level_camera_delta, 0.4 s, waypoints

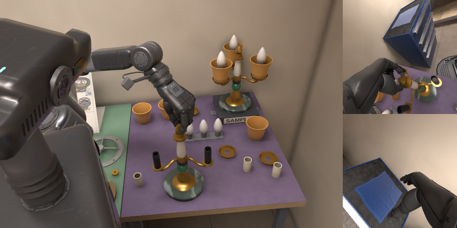R 307 300 -105, 0 100 0, 93 0 37, 96, tips 15 -12 123, 21 106 124, 4 106 125, -13 107 122, -28 104 102. L -21 542 615, 0 100 0, -79 0 62, 7, tips 6 -31 125, 25 -62 126, 6 -45 70, -10 -42 61, -21 -40 55. Base. Camera 811, -5 62 78, 100 8 0

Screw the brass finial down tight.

R500500500500500500500 L500500500500500500496t492499499i508502499m500500499r500500499l500500500 B500500500
